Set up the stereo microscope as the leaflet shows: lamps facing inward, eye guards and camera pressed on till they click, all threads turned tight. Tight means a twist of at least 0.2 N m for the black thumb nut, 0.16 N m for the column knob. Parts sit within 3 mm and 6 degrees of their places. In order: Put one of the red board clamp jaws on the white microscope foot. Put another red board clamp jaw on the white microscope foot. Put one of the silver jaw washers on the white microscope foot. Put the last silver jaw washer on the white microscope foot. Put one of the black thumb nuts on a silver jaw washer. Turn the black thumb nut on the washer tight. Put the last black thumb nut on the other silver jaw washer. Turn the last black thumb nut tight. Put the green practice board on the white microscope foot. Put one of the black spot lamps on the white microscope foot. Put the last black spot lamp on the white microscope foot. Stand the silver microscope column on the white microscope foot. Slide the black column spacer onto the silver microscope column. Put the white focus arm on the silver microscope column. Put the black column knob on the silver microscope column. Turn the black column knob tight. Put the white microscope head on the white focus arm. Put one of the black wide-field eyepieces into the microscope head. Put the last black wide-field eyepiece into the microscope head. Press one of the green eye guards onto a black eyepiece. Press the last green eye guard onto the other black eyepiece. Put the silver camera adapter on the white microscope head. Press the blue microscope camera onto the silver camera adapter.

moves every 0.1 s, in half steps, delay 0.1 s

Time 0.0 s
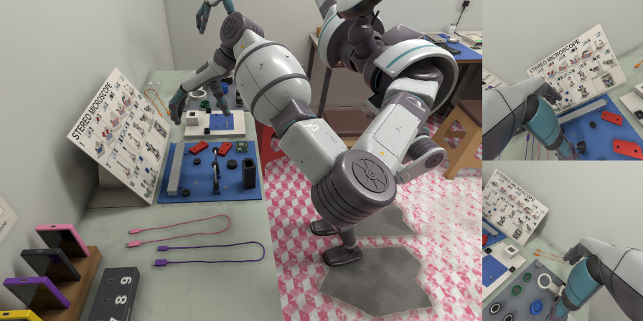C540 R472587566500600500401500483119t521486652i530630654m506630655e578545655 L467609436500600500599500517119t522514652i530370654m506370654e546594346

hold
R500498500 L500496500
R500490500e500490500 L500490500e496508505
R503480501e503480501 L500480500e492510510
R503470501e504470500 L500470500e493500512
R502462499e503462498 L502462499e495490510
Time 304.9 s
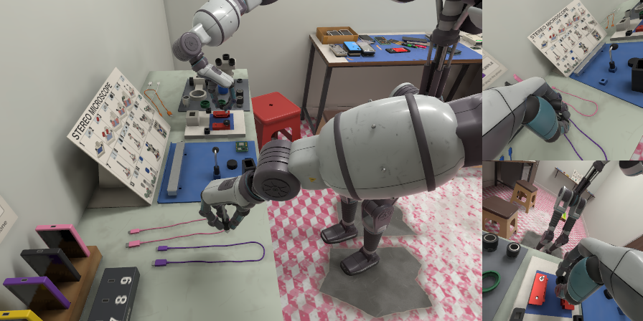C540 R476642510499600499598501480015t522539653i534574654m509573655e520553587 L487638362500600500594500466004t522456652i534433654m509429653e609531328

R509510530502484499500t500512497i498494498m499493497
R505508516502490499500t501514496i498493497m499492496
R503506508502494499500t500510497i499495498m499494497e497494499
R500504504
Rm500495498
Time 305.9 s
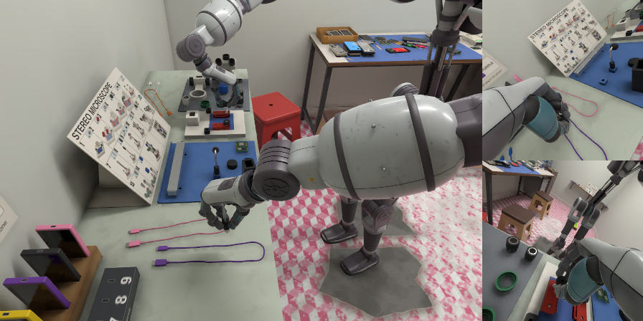C540 R479644517500600500600500494015t521538653i534574654m509573654e521552589 L487638362500600500594500466004t522456652i534433654m509429653e609531328

R500508500
R501508502
R501510502
R502514499
R499514498
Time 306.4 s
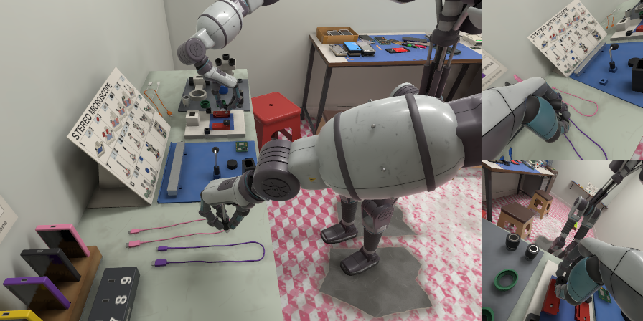C540 R479647517500600499600500494015t521538653i534574654m509573654e522554589 L487638362500600500594500466004t522456652i534433654m509429653e609531328

R500514500
R500512500
R500508500
Rt501511497
Rt501513497i498494498m500494497
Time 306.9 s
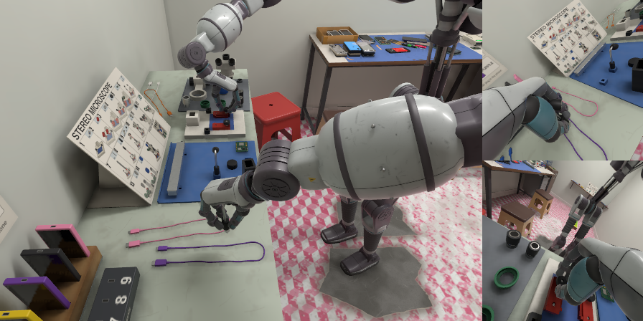C540 R479650517500600499600500494015t521538653i534574654m509573654e522555588 L487638362500600500594500466004t522456652i534433654m509429653e609531328

Rt501515496i498493498m500493497
R500502500500502500500
R500502500502512499500t501514497i499494498
R498500501503528501500t501513497m499494498
R498500501501558502500t501512497e519496538
R498502501500586500500
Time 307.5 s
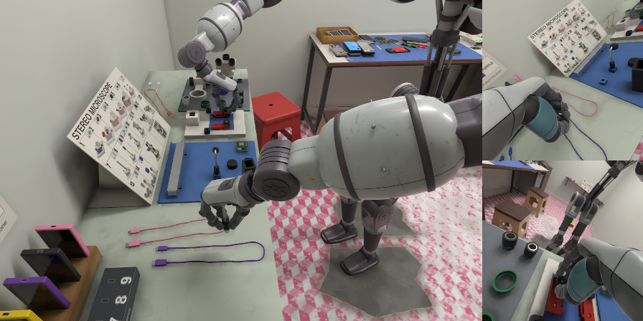C540 R479650517500600500599500484015t521538653i534574654m509573654e523556590 L487638362500600500594500466004t522456652i534433654m509429653e609531328

R498500501498602501500t501511497
R499502503498604501500i499494498e556492588
R499500503496604500500
R499500503496604500500e560478583
R499500503497596502500
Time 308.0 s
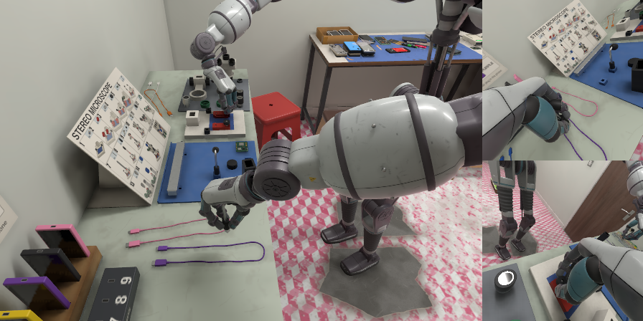C540 R479650517500600501544501410015t521538653i534574654m509573654e537553613 L487638362500600500594500466004t522456652i534433654m509429653e609531328

R501500502497584502500
R500502500497574502500e532472543
R500502500498560501500
R501500502498548501500e516476521
R499500503498544501500
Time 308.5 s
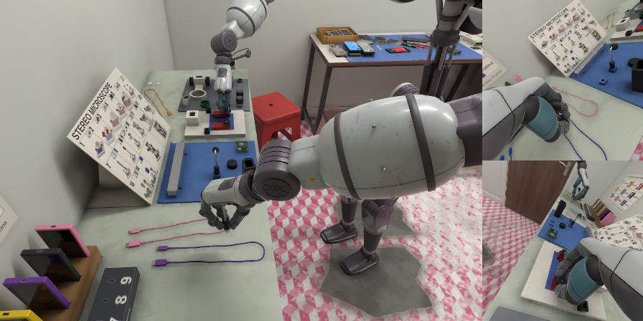C540 R479650517500600501481501402015t521538653i534574654m509573654e544547621 L487638362500600500594500466004t522456652i534433654m509429653e609531328

R500500500498544501500e508480512
R500500500498542501500
R500500500498542501500
R500500500500542500500
R500502500501544502500
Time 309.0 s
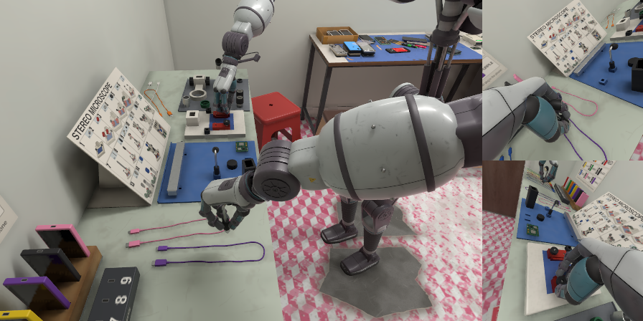C540 R479650517500600500442500419015t521538653i534574654m509573654e547545625 L487638362500600500594500466004t522456652i534433654m509429653e609531328

R500502500501544502500e509516504
R500500500500550500500
R500502500500560500500
R500502500499568503500
R500500500501580502500e484536475
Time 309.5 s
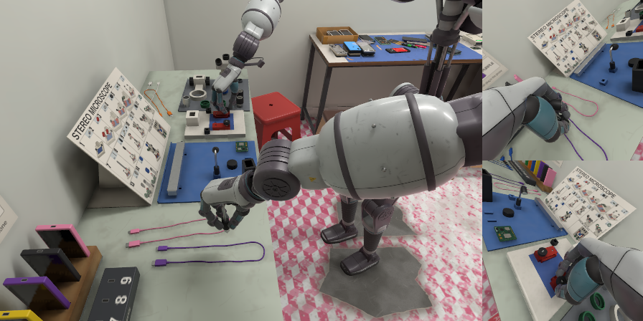C540 R479651518501600500414501449015t521538653i534574654m509573654e549549625 L487638362500600500594500466004t522456652i534433654m509429653e609531328

R500500500501594502500
R499502498503602501500e457550440
R499502498503604501500
R499500498503604501500e448554419
R499500498503604498500
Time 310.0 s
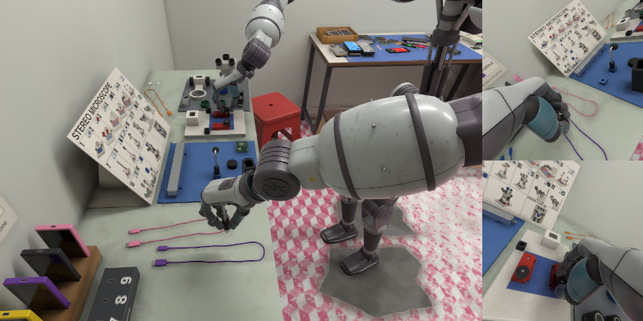C540 R479651518500600499405500530015t521538653i534573654m509572654e541561614 L487638362500600500594500466004t522456652i534433654m509429653e609531328

R499502498503604498500e457554411
R499502498503604498500
R501500497505574497500
R501500497505532497500
hold
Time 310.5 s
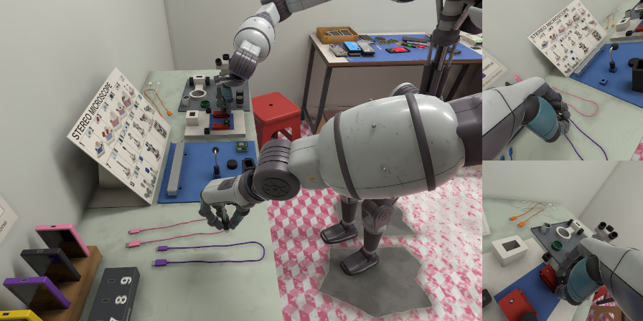C540 R479650518499600499464500593015t520538653i534573654m509573654e533574594 L487638362500600500594500466004t522456652i534433654m509429653e609531328

R500500500502500499500
Rt503510498i499497499m500495498
R500500500501504497500t501505499i499499500m500498499
R499498498499510498500t499500500i500500499m500501500
R499498498500508500500t500499500i500500499
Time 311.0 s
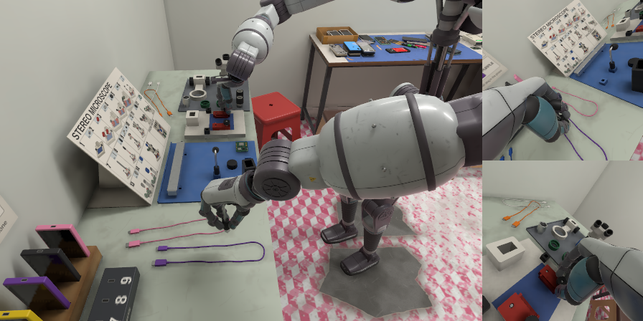C540 R479650518500600500466500594015t520537653i534573654m509573654e532575593 L487638362500600500594500466004t522456652i534433654m509429653e609531328

Rt500499500i500501500
R502498499500490500500t501499500m500501500
R502500499500474500500t501498500i500502501m500502500e500482519
R500500500500444500500t501495500i500507500m500507500
R498500501500414500500i500509500m500511499
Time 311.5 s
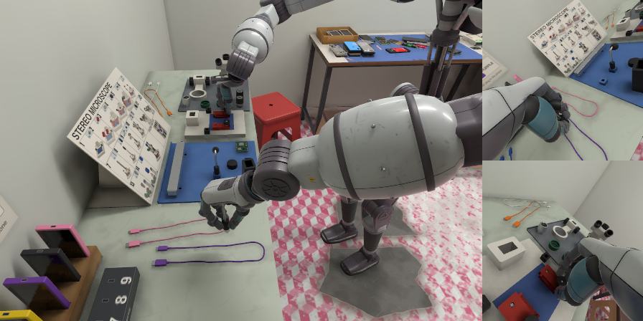C540 R479650517499600500461500592020t520535653i534575654m509575655e532574594 L487638362500600500594500466004t522456652i534433654m509429653e609531328

R501498502499398498500t501498500i500507500e533444581
R502500503499392498500m500503500
R502500503497392499500t501501500e549440588 Lt503476490i496514494
R503500501496392500500
R501498502496396500500
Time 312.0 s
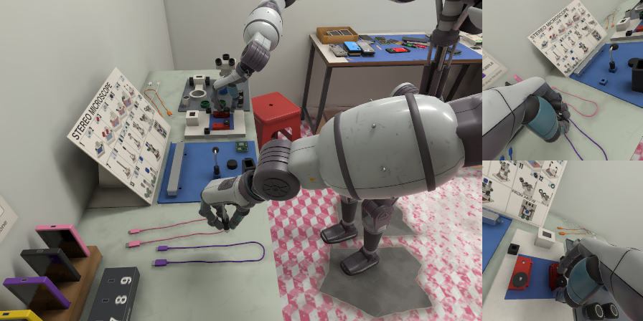C540 R479651517501600502404500528032t521532653i534584654m509585654e540561613 L487638362500600500594500466004t522456652i534433654m509429653e609531328

R501498502496400500500e540448555
R499498503496412500500
R499498503494428499500
R501502502496440498500
R498500501496444498500
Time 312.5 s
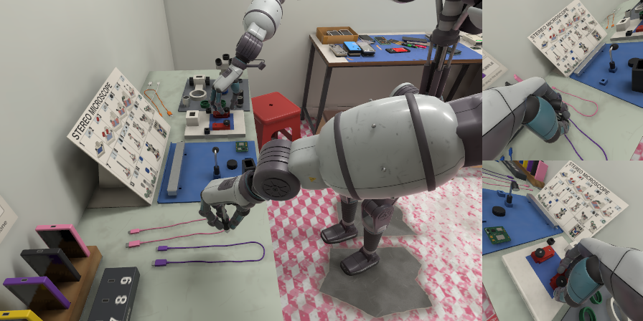C540 R479650518499600502415500447032t521532653i534584654m509584654e548549625 L487638362500600500594500466005t521456652i534433654m509429653e609531328

R497500499497448499500
R497498499497454499500e481464489
R500500500499456498500
R498498501499458498500
R499502503501458497500
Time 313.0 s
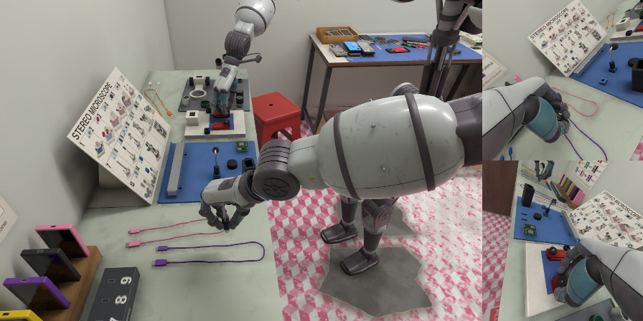C540 R479650517499600501451500413032t521532653i534584654m509584654e545541623 L487638362500600500594500466005t521456652i534433654m509429653e609531328

R498500501501456497500e492516491
R499498498499452498500
R502502499499448498500
R499498498499444498500
R499498498501434497500
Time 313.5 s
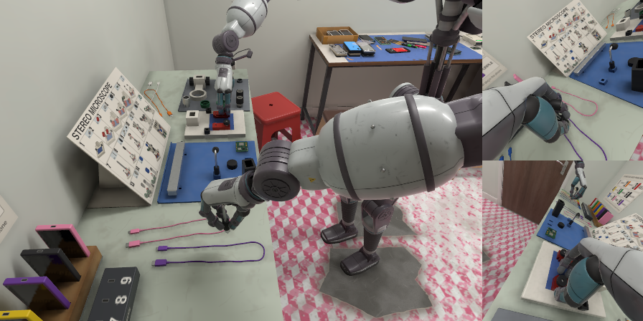C540 R479650518499600500488500401032t521532653i534584654m509584654e543545621 L487638362500600500594500466005t521456652i534433654m509429653e609531328

R499500498501418497500
R499500498502406499500e447522432
R499502498502398499500
R499500498503394498500e436512408
R499500498503392498500
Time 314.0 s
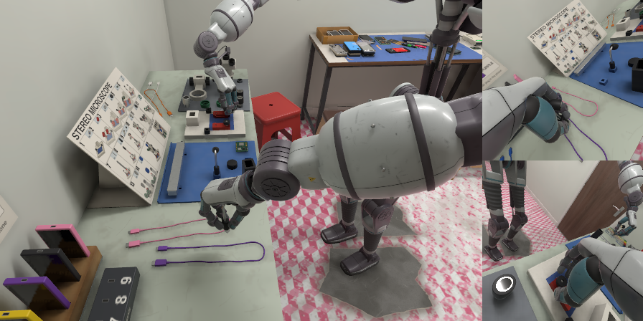C540 R479650517498600499560500420032t521532653i534584654m509584654e532551607 L487638362500600500594500466005t521456652i534433654m509429653e609531328

R499498498504392500500e445500407
R500500500504392500500
R497498499506390501500e457490421
R500500500506392501500
R500500500506408501500e475484450
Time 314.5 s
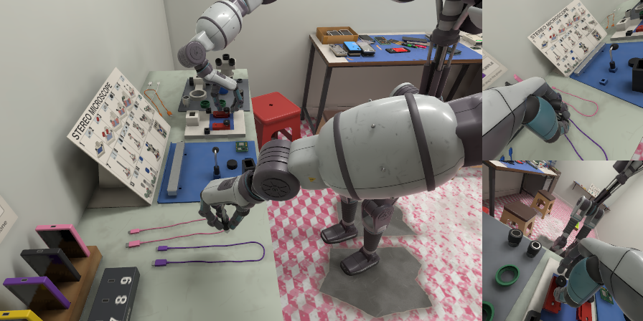C540 R479650517500600497600501507032t521532653i534584654m509584654e520551586 L487638362500600500594500466005t521456652i534433654m509429653e609531328

R498498501506448501500
hold
hold
hold
hold
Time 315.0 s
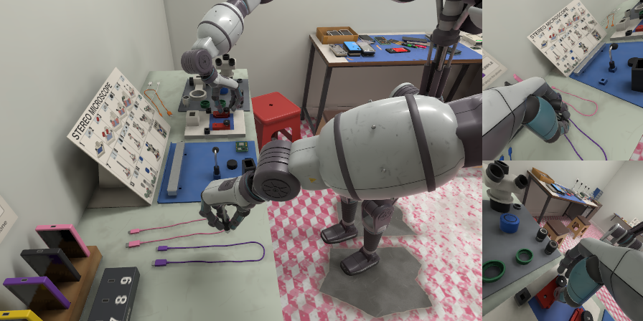C540 R479650517500600499588500547032t521532653i534584654m509584654e517549580 L487638362500600500594500466005t521456652i534433654m509429653e609531328

R500500500502494499500t500501500m501499500
R500500500500488500500t500505500i500497500m501496500
Ri500496500m500495500
Rt500504500m500495500
Rt500504500i500496500m500495500
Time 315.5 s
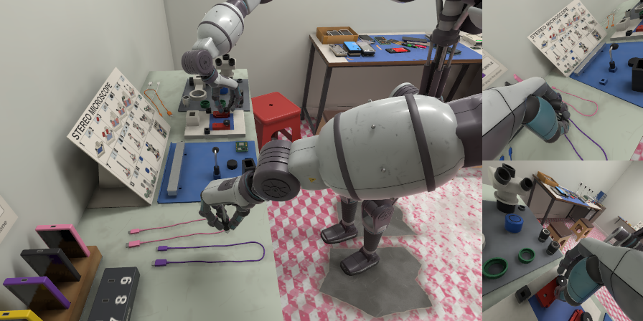C540 R479650517500600499585500552025t521536653i534582654m509581655e516549579 L487638361500600500594500466005t521456652i534433654m509429653e609531328

R502500499500502500500t500504500i500496500m500495500
R502500499500516500500t500499500i500496500m500499500
R500500500500538500500i500496501
R501502502500568500500i500496500e512510526
R499502503500594500500t500504499i500500499m500498499
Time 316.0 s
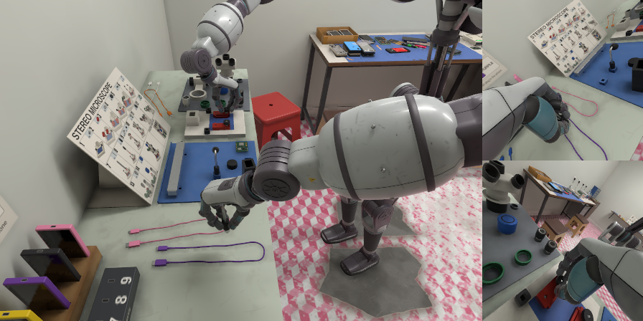C540 R479650517500600500594500534020t521537653i534576655m509577655e518551582 L487638361500600500594500466005t521456652i534433654m509429653e609531328

R498500501500606500500t501509498i499499498m500496498e530510562
R498500501497608499500t501513497i499497498m499494498
R500498500497608499500t501512497i499495499e547500584
R501498502496608500500
R500498500497608502500e559488593
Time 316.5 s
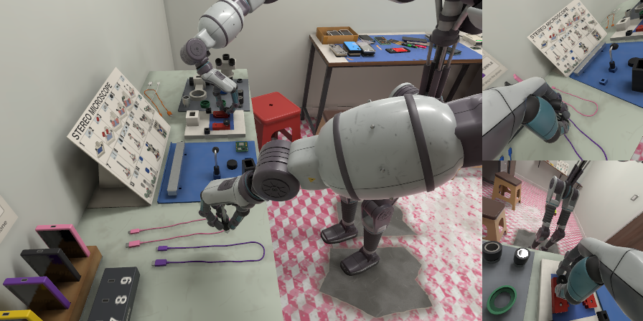C540 R479651517500600502587501451016t521539653i534576654m509575654e525552596 L487638362500600500594500466005t521456652i534433654m509429653e609531328

R502498499497606502500
R500498500497600502500e558478579
R500498500497594502500
R500498500497580502500
R499498498497562502500e530476536
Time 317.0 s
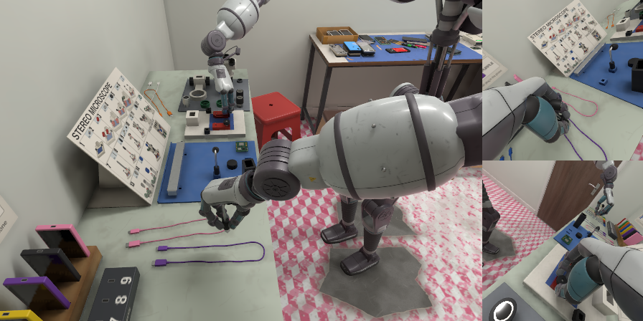C540 R479651518501600502512502401016t522539653i534576654m508575654e539548616 L487638362500600500594500466005t521456652i534433654m509429653e609531328

R499498498497550502500e516468521
R499498498498546504500
R499498498499544503500
R499498498498542501500e504478510
R499498498498540501500
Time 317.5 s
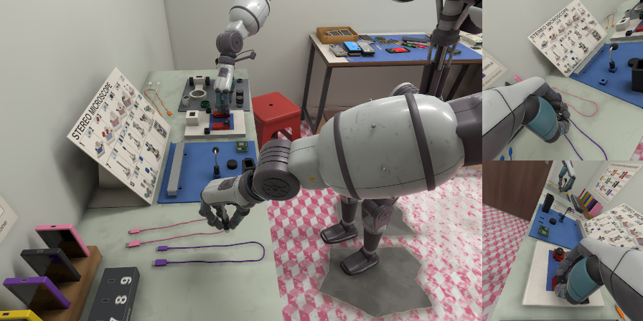C540 R479651518500600501464501407015t522539653i534576654m508575654e544541622 L487638362500600500594500466005t521456652i534433654m509429653e609531328

R499498498500540500500
R499498498501540502500
R499498498501540502500
R499498498501546502500
R499500498501556502500
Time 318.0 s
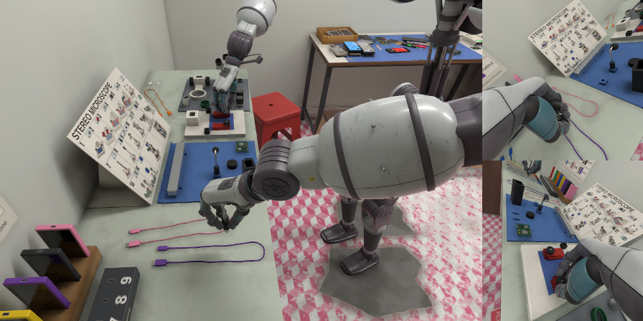C540 R479651518501600500430501429016t521539653i534575654m508575654e547544625 L487638362500600500594500466005t521456652i534433654m509429653e609531328

R499500498501562502500e501526494
R497498499501568502500
R497498499501584502500
R497500499501598502500e466544455
R497498499503604501500
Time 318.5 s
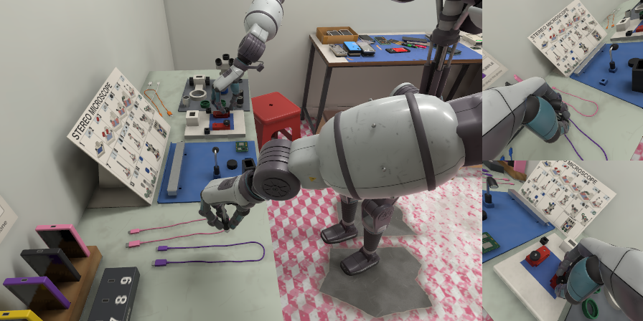C540 R479651517501600499403501478016t521539653i534575654m508575654e546550622 L487638362500600500594500466005t521456652i534433654m509429653e609531328

R497498499504606500500e446550423
R497500499504608500500
R497498499506610501500e449554409
R498498501506610498500
R500498500506598498500e467546419
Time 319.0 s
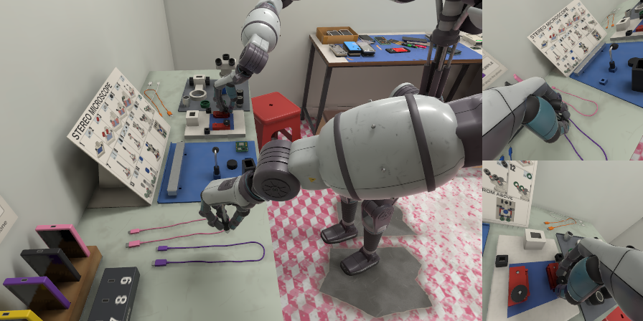C540 R479651517499600498427501568016t520538653i534575654m508574654e534563604 L487638362500600500594500466005t521456652i534433654m509429653e609531328

R500498500505560497500
hold
hold
hold
R501498502502506499500t501508498i499498499
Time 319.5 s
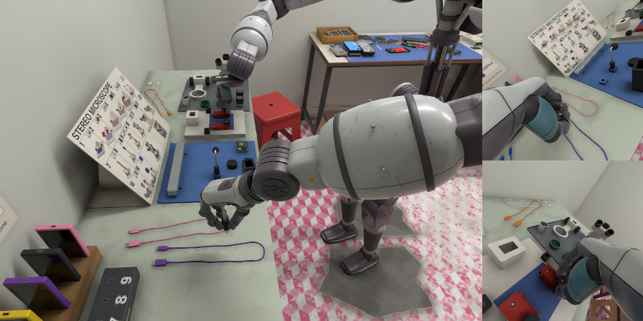C540 R479650517500600499465500594016t520539653i534575654m508575654e530569594 L487638362500600500594500466005t521456652i534433654m509429653e609531328

R501498502502510499500t500502500i500499500m500499500
R501498502502508499500t500499500i500501500m500501500
R501498502502502499500
R501500502500486500500t500500499i500501500m500501500
R500500500500466500500t500500499i500501500m500501500
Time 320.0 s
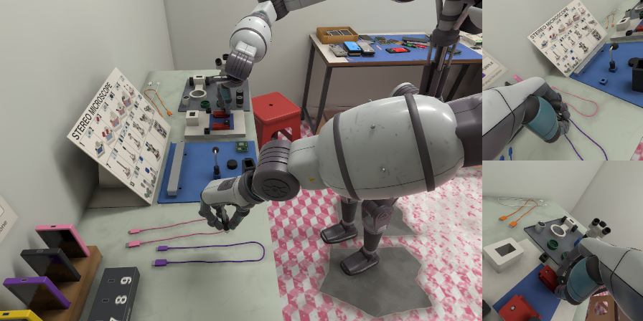C540 R479650517500600500468500595019t520537653i534576654m508576654e530570593 L487638362500600500594500466005t521456652i534433654m509429653e609531328

R500500500500434500500t500497500i500503500m500504500e513466546
R501500502500408500500t501494500i500506500m500507500
R502500503500394500500t501495500i500506500m501507500
R504498502499390498500t501498500m501504500e546446587
R503498501497390499500
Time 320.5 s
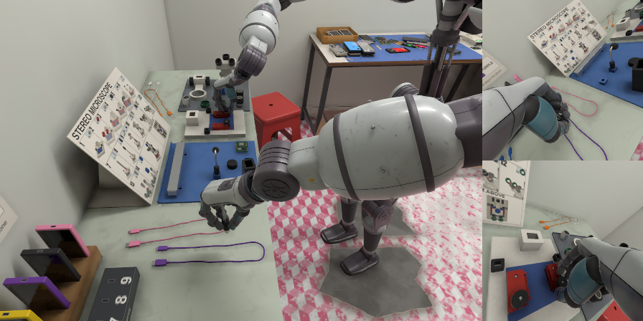C540 R479651517500600502413499550031t520531653i534582654m509584654e537559609 L487638362500600500594500466005t521456652i534433654m509429653e609531328

R500498500496392500500i500501500e553444580
R501500502496398500500
R501498502496402500500
R504500502496416498500
R499498503496432498500e509464518
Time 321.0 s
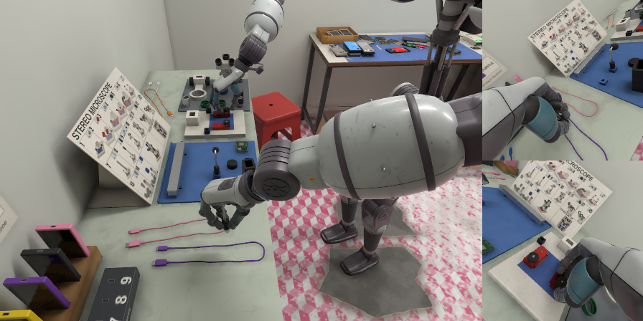C540 R479651517500600502406500467032t521532653i534583654m509584654e546549622 L487638362500600500594500466005t521456652i534433654m509429653e609531328

R500500500496442498500
R498500501497446499500
R498498501497450499500
R498498501497456499500e480462487
R498500501499460498500
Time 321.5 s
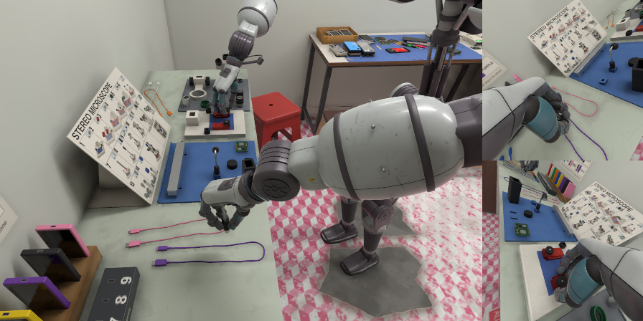C540 R479650517499600501437500423032t521532653i534584654m509584654e546541624 L487638362500600500594500466005t521456652i534433654m509429653e609531328

R497500499499462498500
R499500498499462498500
R499500498499460498500
R500498500501456497500e498536494
R500500500502450499500e503552493
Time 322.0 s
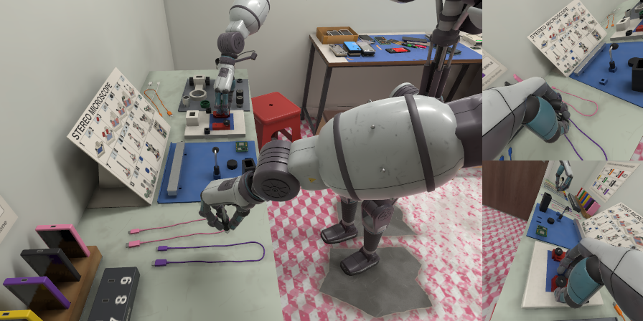C540 R479650517499600500472500404032t521532653i534584654m509584654e541540620 L487638362500600500594500466005t521456652i534433654m509429653e609531328

R501502502500446500500e500556488
R499498498499440498500
R500502500501424497500
R497500499500408500500
R499502498502400499500
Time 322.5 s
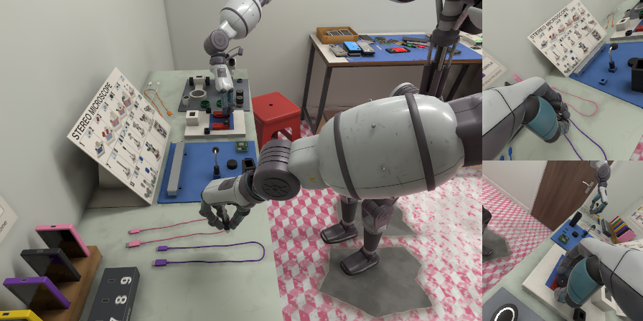C540 R479650518499600500522500403032t521532653i534584654m509584654e539549616 L487638362500600500594500466005t521456652i534433654m509429653e609531328

R499502498502394499500
R499500498504392500500e438510407
R499500498504392500500
R497498499506392501500e447494410
R497500499506392501500e453480416
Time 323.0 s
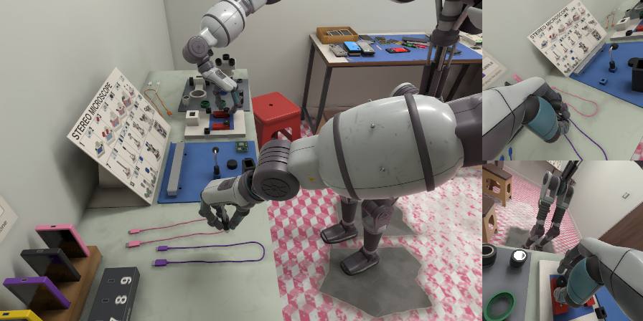C540 R479650517499600498593500462032t521532653i534584654m509584654e525555595 L487638362500600500594500466005t521456652i534433654m509429653e609531328

R497500499506392501500
R498500501506398501500e470478441
R499500503506434501500
hold
hold
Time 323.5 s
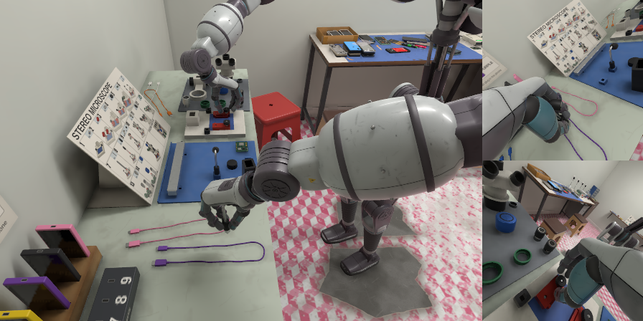C540 R479650517501600498589500546032t521532653i534584654m509584654e517550580 L487638361500600500594500466005t521456652i534433654m509429653e609531328

hold
hold
R499500498
hold
R499500498
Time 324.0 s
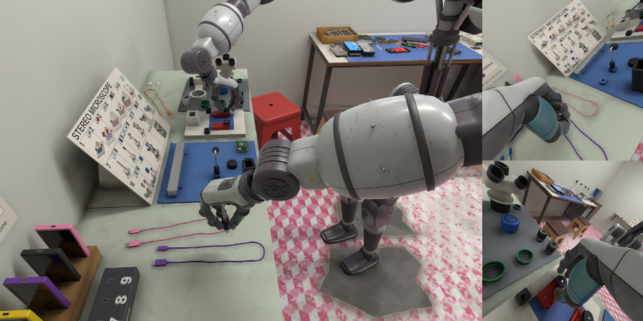C540 R479650517500600500588500547032t521532653i534584654m509584654e517550580 L487638362500600500594500466005t521456652i534433654m509429653e609531328

hold
hold
hold
R500500500500494500500t501503500i500498500m500497500
R500500500500488500500t501504500i500496500m500495500
Rt500504500m500495500
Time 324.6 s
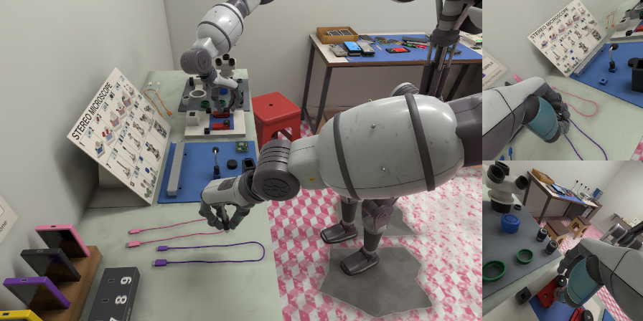C540 R479650517500600500587500549030t521532653i534583654m509583654e517550579 L487638362500600500594500466005t521456652i534433654m509429653e609531328

Rt500503500i500496500m500495500
Rt500503500i500496500m500495500
R500500500500502500500t500503500i500496500m500495500
R500500500500518500500t500503500i500496500m499500500
R500500500500538500500t500499500i500501500m500499499
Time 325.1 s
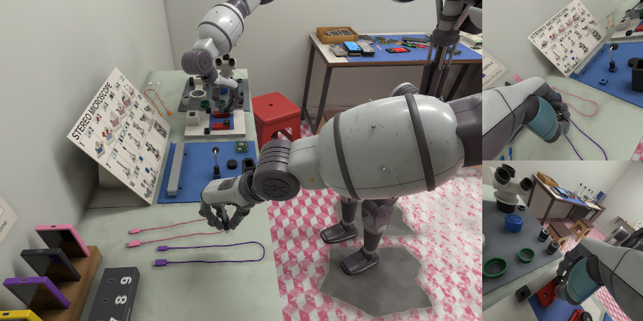C540 R479650517500600500586500550018t521538653i534577655m509576655e517550579 L487638362500600500594500466005t521456652i534433654m509429653e609531328

R500502500500568500500t500503499i499499499m500497498e513510527
R498502501500592500500t501505499i499498499m500496499
R498500501498604501500t501507498i499496499m500496499e530508562
R499500503498608501500t501507498i499496499
R501500502498608501500t501508498i499495499m500496499e547500584
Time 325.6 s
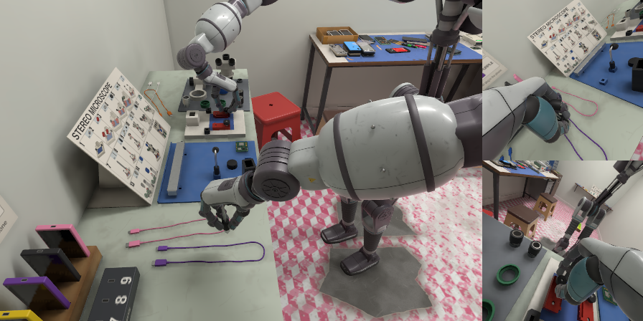C540 R479650517500600501599501489017t521539653i534577654m509575654e521553587 L487638362500600500594500466005t521456652i534433654m509429653e609531328

R501500502496608500500t501508498i499494498m499495498
R500500500496608500500t501510498e560490594
R500500500496608500500
R500498500497602502500i499496499m500497499e559478581
R500500500497594502500
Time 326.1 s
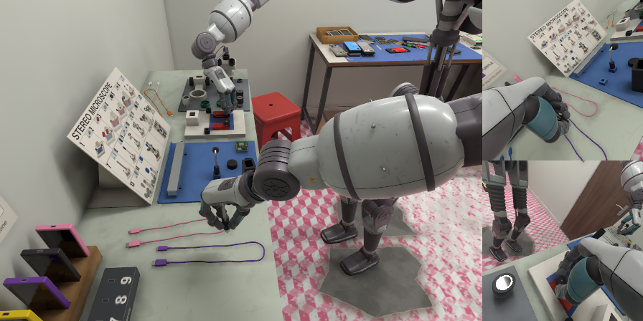C540 R479651517500600502545501411016t521539653i534576654m508573654e534551609 L487638362500600500594500466005t521456652i534433654m509429653e609531328

R500500500497578502500
R502500499497560502500e527474535
R501500497498550504500
R499500498498546504500e511472517
R499500498498544501500
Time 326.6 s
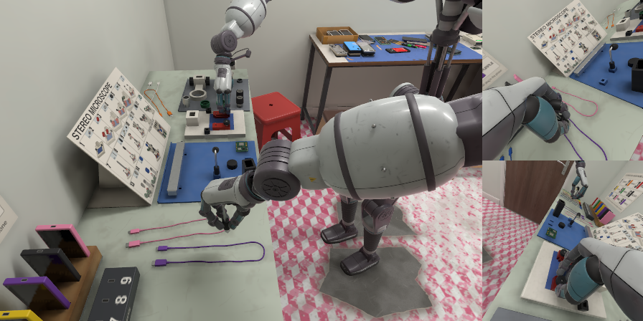C540 R479651517500600501480501402016t521539653i533576654m509573654e543544621 L487638362500600500594500466005t521456652i534433654m509429653e609531328

R499500498498542501500e504478507
R501500497498542501500
R501500497501540502500
R501500497501540502500 Lt503476491
R499500498501540502500
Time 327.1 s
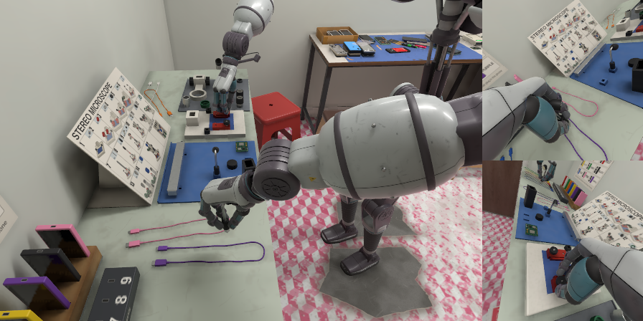C540 R479651518500600500444501417016t520539653i533576654m509573654e545541623 L487638362500600500594500466005t521456652i534433654m509429653e609531328

R499500498500546500500
R499500498500556500500e506526501
R499500498499562503500
R499500498502568503500
R498500497501582502500e481538470
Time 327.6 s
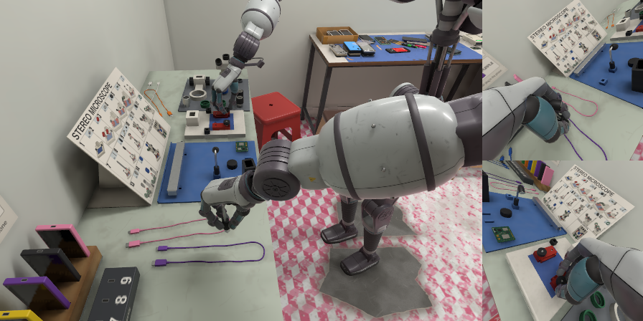C540 R479651518501600500410500456016t520539653i533576654m509574654e547549624 L487638362500600500594500466005t521456652i534433654m509429653e609531328

R498500497501596502500
R498500497503604501500e454548435
R498500497504608500500
R498500497506608501500e444554412
R498500497506608501500t504511497
